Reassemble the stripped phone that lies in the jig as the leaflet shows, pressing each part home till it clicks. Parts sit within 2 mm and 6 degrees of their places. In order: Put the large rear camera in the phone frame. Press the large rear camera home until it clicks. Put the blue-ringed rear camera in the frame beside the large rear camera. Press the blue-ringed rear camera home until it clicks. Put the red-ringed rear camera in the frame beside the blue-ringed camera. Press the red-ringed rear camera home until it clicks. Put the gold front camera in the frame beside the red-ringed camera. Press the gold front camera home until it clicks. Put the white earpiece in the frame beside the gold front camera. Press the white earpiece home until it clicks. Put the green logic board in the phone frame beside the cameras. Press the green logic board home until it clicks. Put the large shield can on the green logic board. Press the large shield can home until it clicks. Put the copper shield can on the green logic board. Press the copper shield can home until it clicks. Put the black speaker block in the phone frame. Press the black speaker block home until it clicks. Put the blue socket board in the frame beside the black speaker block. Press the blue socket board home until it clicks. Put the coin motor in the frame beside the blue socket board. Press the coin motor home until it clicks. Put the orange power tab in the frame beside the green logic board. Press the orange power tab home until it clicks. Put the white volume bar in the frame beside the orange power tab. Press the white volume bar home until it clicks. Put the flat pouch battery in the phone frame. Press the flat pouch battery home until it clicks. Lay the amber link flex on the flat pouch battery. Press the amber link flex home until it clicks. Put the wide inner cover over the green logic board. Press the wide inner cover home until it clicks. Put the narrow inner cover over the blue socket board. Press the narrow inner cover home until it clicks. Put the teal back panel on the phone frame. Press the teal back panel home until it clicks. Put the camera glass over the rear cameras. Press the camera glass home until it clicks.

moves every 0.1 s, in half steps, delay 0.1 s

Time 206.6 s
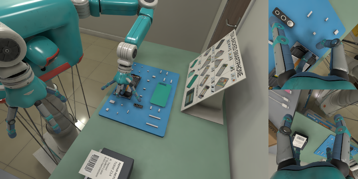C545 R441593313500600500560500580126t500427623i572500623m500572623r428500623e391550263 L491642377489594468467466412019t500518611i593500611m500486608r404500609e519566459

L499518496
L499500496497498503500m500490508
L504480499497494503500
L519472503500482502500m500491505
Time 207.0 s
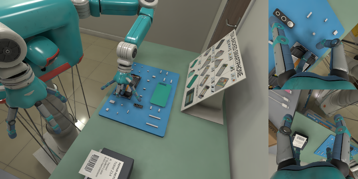C545 R442593312500600500560500580126t500427623i572500623m500572623r428500623e391551263 L491640376489594468469466411025t500518611i593500611m500480615r404500609e519565459

L531470509504470499500m500498500
L535478510506466499500m500504496
L539486509506464499500m500505495
L542490510508462500500m500504497
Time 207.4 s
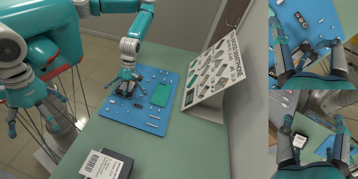C545 R442593312500600500560500580126t500427623i572500623m500572623r428500623e391550263 L501636378498595470495470405025t500518611i593500611m500480612r404500609e519562462

L540490511508464500500e500488500
L539492509508464500500e500486498
L539494509508464500500
L539496509509462502500
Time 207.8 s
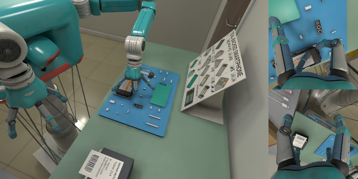C545 R441593312500600500560500580126t500427623i572500623m500572623r428500623e391551263 L510635381505597477521477405023t500518611i593500611m500482612r404500609e518560461

L539494509509464502500
L540496511509464502500
L539496509507464502500t500504500m500496500
L539498509507464504500t500506500m500494500
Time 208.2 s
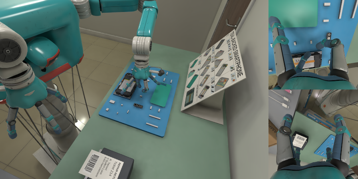C545 R441593312500600500560500580126t500427623i572500623m500572623r428500623e391551263 L519634383507599485547483413027t500520611i593500611m500480612r404500609e519559460

L539500509507464504500t500504500m500496500
L539500509507464504500t500508501m500491500
L542502510507462504500t500503500m500497500
L542502510505462505500t500508502m500490503
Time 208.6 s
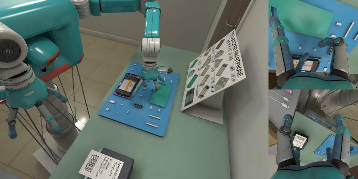C545 R441593312500600500560500580126t500427623i572500623m500572623r428500623e391551263 L528635385507599493570490429040t500527612i593500611m500473612r404500609e519560458

L540504511506464507500t500503501m500498499
L539506509506464507500t500505503m500491505
L539508509506464507500t500505503
L539510509503466505500t500511509m500486510e502506485
